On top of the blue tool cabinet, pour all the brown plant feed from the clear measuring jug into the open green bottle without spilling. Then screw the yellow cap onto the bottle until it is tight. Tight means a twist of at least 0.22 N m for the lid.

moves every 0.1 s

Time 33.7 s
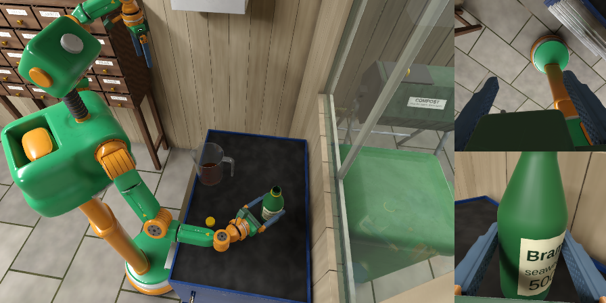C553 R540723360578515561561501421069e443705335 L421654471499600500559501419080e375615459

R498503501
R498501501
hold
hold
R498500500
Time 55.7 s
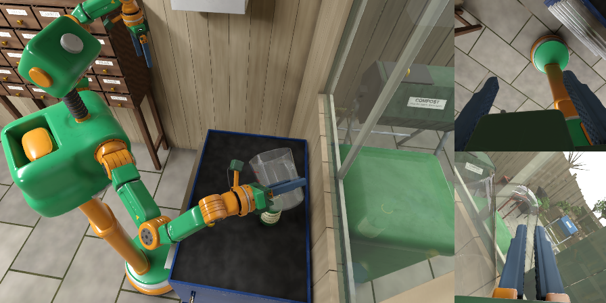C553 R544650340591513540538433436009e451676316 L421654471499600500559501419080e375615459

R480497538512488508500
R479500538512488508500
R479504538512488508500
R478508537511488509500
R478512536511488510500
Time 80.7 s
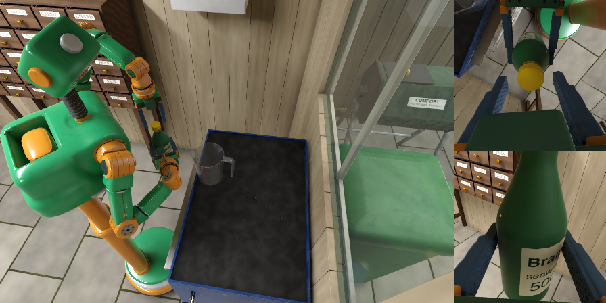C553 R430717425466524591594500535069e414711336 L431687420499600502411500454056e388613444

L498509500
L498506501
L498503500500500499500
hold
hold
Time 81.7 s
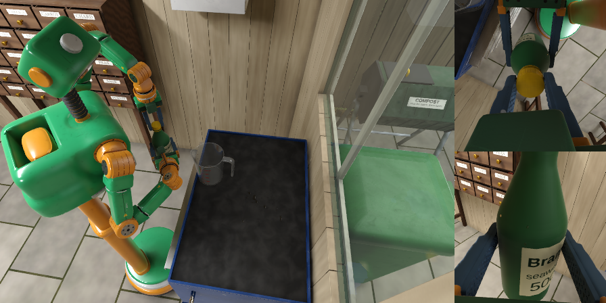C553 R430717426466524591594500535069e414711336 L431690420499600502411500454032e390613443

hold
hold
L498501500500507500500
L498501501500521500500
L498502501500535501500
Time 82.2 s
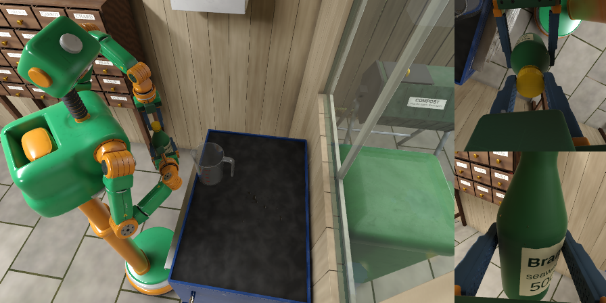C553 R430717425466524591594500535069e414711336 L431690420499600502405500468032e390614445

R498499500 L498502501500546501500
L498502500500552501500
L498502500500554501500
L498502500500554501500
L498502501500554501500
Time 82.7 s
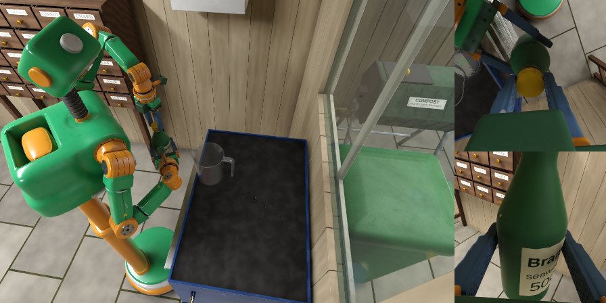C553 R430717426466524591594500535069e414711336 L431690420499600502418498558032e394619453

L498502501500555501500
L498502501500555502500
L498502500500555502500
L499502500500554502500
L498502501500554501500
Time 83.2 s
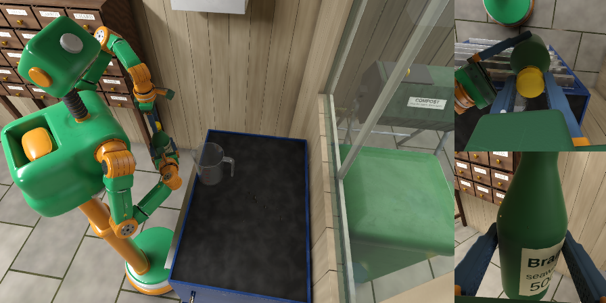C553 R430717426466524591594500535069e414711336 L431690420499600502508499600032e399627459

L498502501500554501500
L498502501500554502500
L498502500500555502500
L498502500500555502500
L498502500500554502500
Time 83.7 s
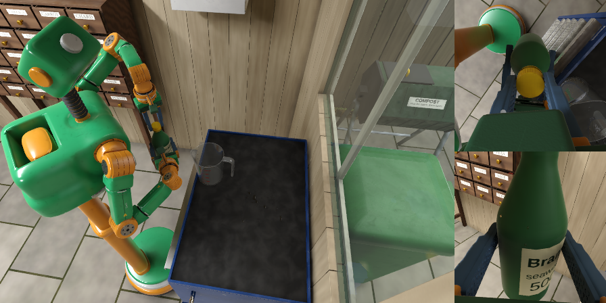C553 R430717426466524591594500535069e414711336 L431690420499600501589500545032e403634462

L498502501500554502500
L497501501500555502500
L497502501500548501500
L497502500500537501500
L498502500501529502500
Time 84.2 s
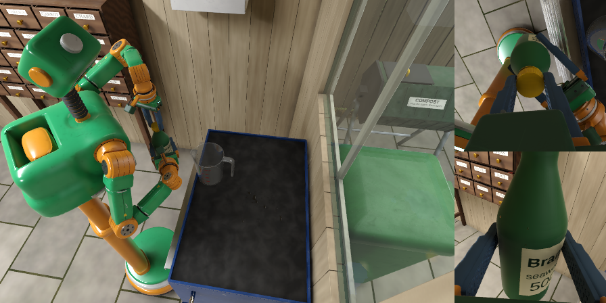C553 R430717426466524591594499535069e414711336 L431690420499600501591501458032e406641463

L498502500501527501500
L498502500500527501500
L497501501500527501500
R499499500500499500500 L497501501501526501500
L497502500501526501500
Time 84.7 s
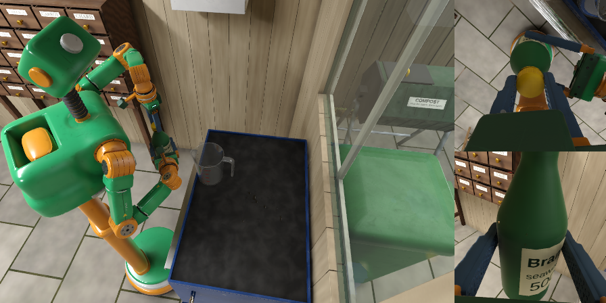C553 R430717426466524591594499535069e414711336 L431691420500600501560501420032e408644463

L497502500501524501500
R499499500500500500500 L498500500500497500500
hold
R499500500
hold
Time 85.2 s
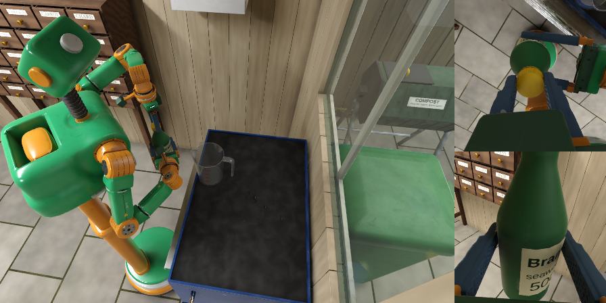C553 R430717426465524591593499536069e414712337 L431690420500600501553501415032e408644463

hold
hold
R499500500500502500500
hold
R499499500500502500500 L499499500500502500500
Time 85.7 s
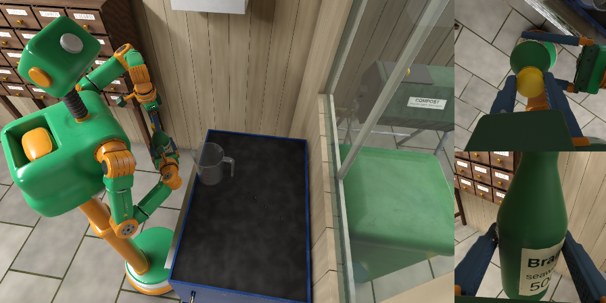C553 R430717426466524591593499536069e414711336 L431691420500600501553501415032e408644463

L499499500500506500500e498496500
L498499500500508500500
L498499500500509500500e498495500
R498500499500498500500 L498500500500509500500
L498500500500508500500e498496500
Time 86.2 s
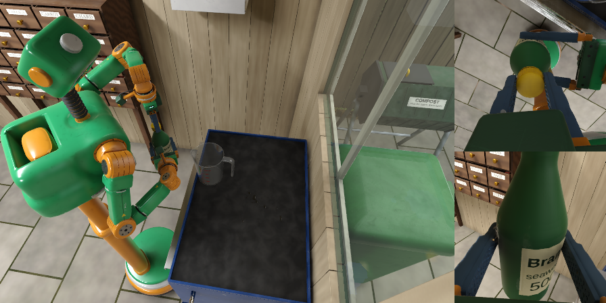C553 R430717426468524592594499533069e413711336 L431690420500600501543501410032e407642463

hold
hold
hold
R498500500 L498500500500503500528
hold
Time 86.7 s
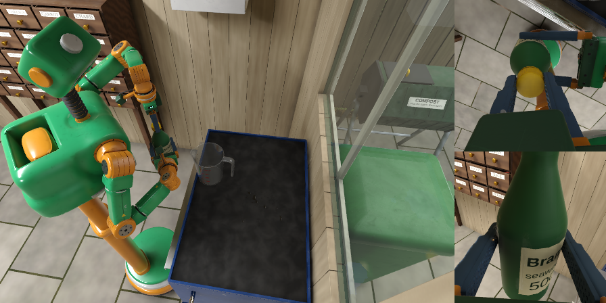C553 R430717426468524592594499533069e412711336 L431691420500600501540501408038e407642463

hold
hold
L499497500
L498491499e497491498
L497484501e494485498
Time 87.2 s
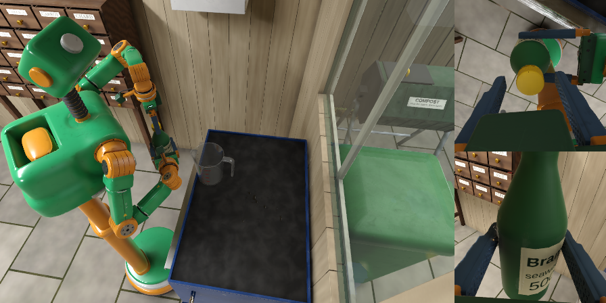C553 R430717426467524591594499535069e413711336 L431689420500600501538501408060e406640463

L497479505e490483499
R499499497 L495479511e485482503
R502499490500499500500 L491483520e479484510
R506499478 L489488526e476489515
R509500466500498500500 L488491528e478496516
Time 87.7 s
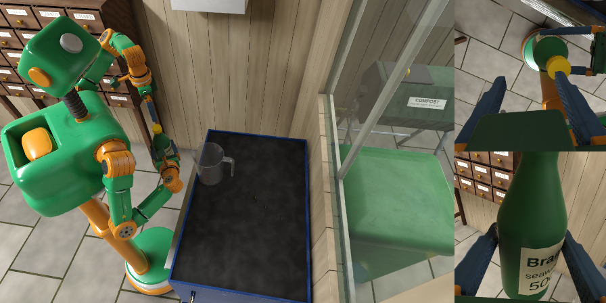C553 R432717421466524591594500535069e414710333 L428679428500600501538501408060e397632466

R513500456 L488493526e479497514
R517500452 L491495519e483496509
R519500451500501500500 L494497511
R522500451500504500500 L497499505
R524500454500506499500
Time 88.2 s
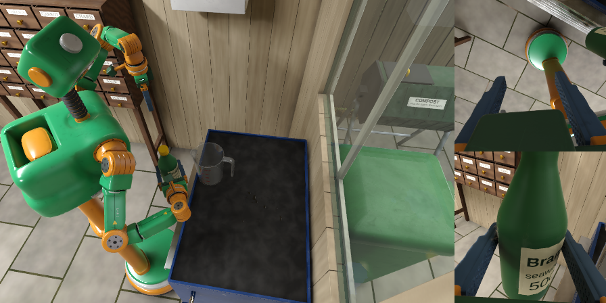C553 R442717395467524591594500534069e414702322 L425677437500600501538501408060e389631471

R525500455500507499500
R527500457500509500500
R529500462500512500500
R531500468500515500500
R534500473500517500500
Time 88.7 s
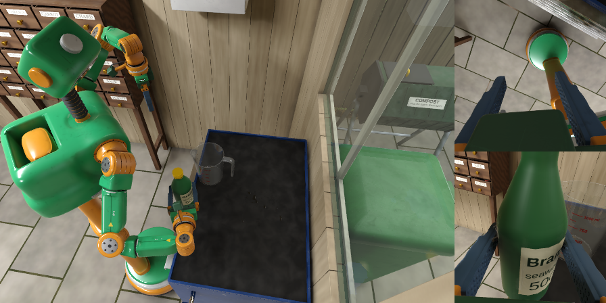C553 R459717373486524596599500515069e416697317 L425677437500600502538502408060e390631471

R536500475499518500500
R536499476499519500500
R537499476500519500500
R536500475500519500500
R537500474500520500500
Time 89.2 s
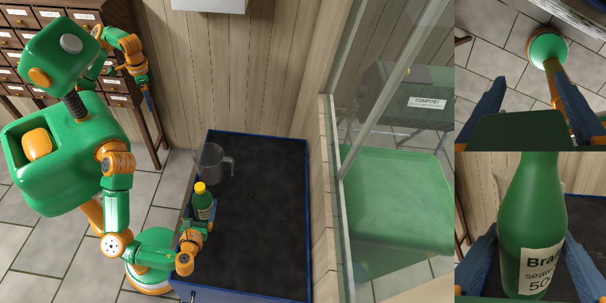C553 R477717361515524596599500484069e419697317 L425677437500600502538502408060e390631471

R537499474500520499500
R537500475500519500500
R537500476500519500500
R537500478499520500500
R537501480499520500500
